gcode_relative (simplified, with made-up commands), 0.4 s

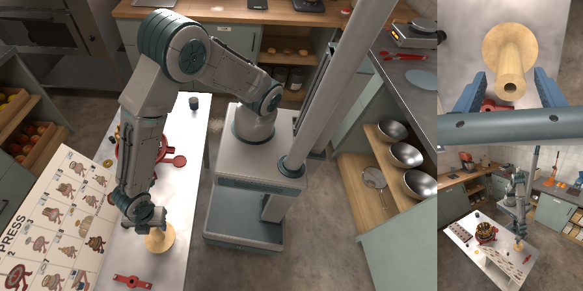R 335 388 126, 0 0 -100, -99 -17 0, 60. Base. Camera 101 567 840, 9 -60 -80, -99 -17 1

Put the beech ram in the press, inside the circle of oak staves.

G91 G1 X0.3 Y0.4 Z0.0 A-0.2 B-0.3 C0.0 S18.3
